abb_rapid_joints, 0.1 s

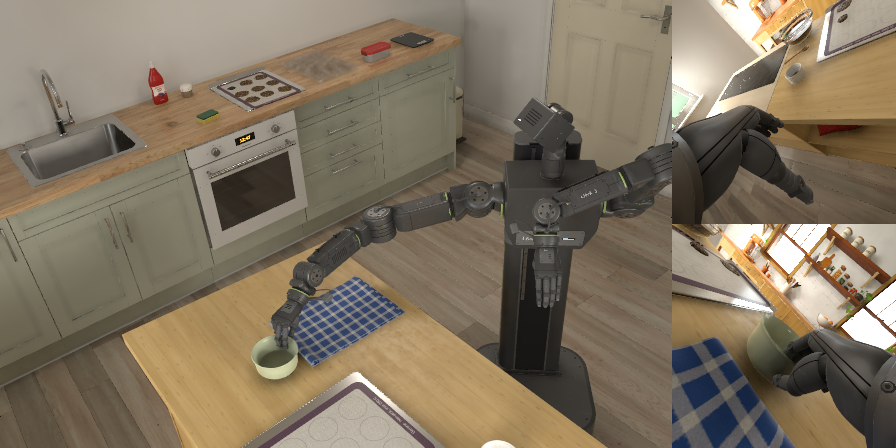R joints 49 78 -44 49 96 -31 -18, 528 -736 949, 34 -15 -93, 85 -37 37, 6, tips 13 34 104, 21 51 105, 6 53 106, -8 36 47, -18 35 43. L joints 140 7 -113 106 97 -67 95, 449 -65 1096, 0 0 -100, -100 0 0, 81, tips 13 10 103, 18 -89 104, 3 -90 105, -11 -90 102, -24 -88 86. Torso joints 672. Camera 1780 -265 2217, -81 -19 -56, -16 98 -10
T_ROB_R: MoveAbsJ [48.6,78.0,-44.4,49.1,95.9,-30.6,-17.7], vmax, fine, tool0;
T_ROB_R: g_MoveTo 6.1;
T_ROB_R: Set_thumb [12.5,33.6,103.9];
T_ROB_R: Set_index [21.2,51.3,105.2];
T_ROB_R: Set_middle [6.0,53.3,105.9];
T_ROB_R: Set_ring [-8.1,35.7,47.3];
T_ROB_R: Set_little [-18.3,35.1,42.6];
T_ROB_L: MoveAbsJ [139.7,6.7,-112.6,105.6,97.2,-66.7,94.9], vmax, fine, tool0;
T_ROB_L: g_MoveTo 80.6;
T_ROB_L: Set_thumb [12.6,10.3,103.3];
T_ROB_L: Set_index [17.7,-89.0,104.3];
T_ROB_L: Set_middle [3.3,-89.5,105.2];
T_ROB_L: Set_ring [-10.5,-90.1,102.1];
T_ROB_L: Set_little [-23.6,-87.9,85.7];
Set_torso [672.0];

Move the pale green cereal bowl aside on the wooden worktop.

T_ROB_R: MoveAbsJ [48.4,78.0,-44.4,49.1,96.0,-30.5,-17.7], vmax, fine, tool0;
T_ROB_R: g_MoveTo 21.0;
T_ROB_R: Set_thumb [12.6,22.6,103.9];
T_ROB_R: Set_index [21.3,59.8,104.7];
T_ROB_R: Set_middle [6.0,60.9,105.4];
T_ROB_R: Set_ring [-8.1,35.2,49.8];
T_ROB_R: Set_little [-17.8,34.4,43.4];
